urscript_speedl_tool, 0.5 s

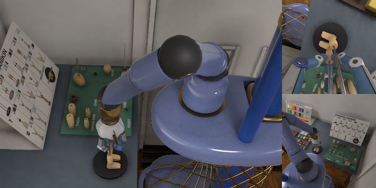R -57 1054 699, -1 100 2, -99 -2 17, 12, tips 0 -13 146, 12 7 146, -14 7 146. Base. Camera 1160, 3 75 66, 100 -5 0

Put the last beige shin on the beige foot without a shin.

speedl(in_tool([-0.001, -0.001, 0.003, 0.00, -0.02, 0.00]), a=5)
rq_move(255)
set_thumb([0.000, 0.000, 0.000])
set_index([0.000, 0.000, 0.000])
set_middle([0.000, 0.000, 0.000])
set_base([0.000, 0.000, 0.000])
